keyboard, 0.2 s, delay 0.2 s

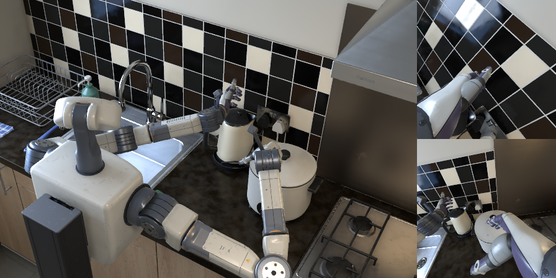R 176 1123 1344, -45 71 55, 78 0 63, 96, tips 16 -12 123, 21 105 124, 4 106 125, -12 107 122, -28 104 102. L 169 1158 1731, 93 13 36, 36 0 -93, 0, tips 65 -96 80, 23 -81 104, 5 -84 111, -13 -78 106, -32 -68 91. Base. Camera 1479, 1 62 79, 100 -2 0

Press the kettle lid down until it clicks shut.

L> d7 f5 w1
